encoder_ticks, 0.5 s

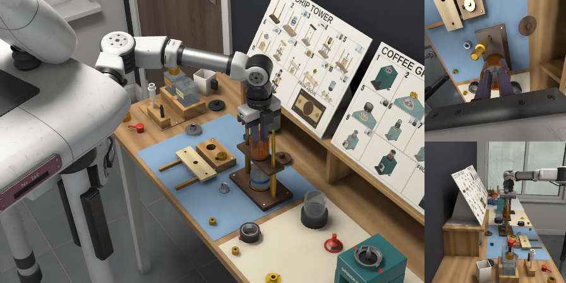R joints -36 102 95 102 79 83 44, 729 -133 181, 0 0 -100, 94 -33 0, 17. Torso joints 671. Camera -439 -973 1329, 59 51 -62, 62 -78 -5
1642,3209,3127,3209,2950,2991,2552,17,671

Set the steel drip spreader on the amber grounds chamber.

1636,3223,3110,3209,2933,3005,2555,18,671
